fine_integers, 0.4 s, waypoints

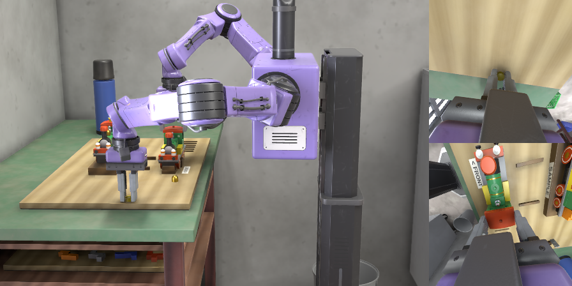R 382 -119 130, 2 -1 -100, 100 3 2, 60. L 435 256 33, 0 0 -100, -100 -3 0, 17. Base. Camera 50 1684 526, 11 -96 -24, -99 -11 -2
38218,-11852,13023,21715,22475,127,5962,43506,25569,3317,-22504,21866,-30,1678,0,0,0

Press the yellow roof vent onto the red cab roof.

38265,-11853,13427,21741,22513,60,4953,43656,25502,5063,-22514,21870,-15,18,0,0,-3
